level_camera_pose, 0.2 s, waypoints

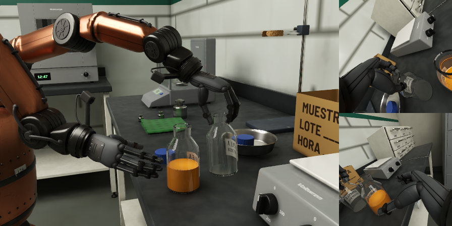R -50 219 565, 85 35 40, 43 0 -91, 81, tips 13 -11 103, 18 89 104, 3 90 105, -11 90 102. L 108 176 658, 19 98 -4, -89 19 41, 29, tips 13 -17 105, 17 -56 105, 4 -60 106, -10 -53 102. Camera 310, -1 24 97, 100 3 0
R488555391585535540543500409081t500500500i500500500m500500500r500500500 L527544414519598496411519541029t500500500i500500500m500500500r500500500

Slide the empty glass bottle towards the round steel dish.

Rm500501500r500501500 L527545414519598497411519541014t501476493i500509497m500510497r501503499
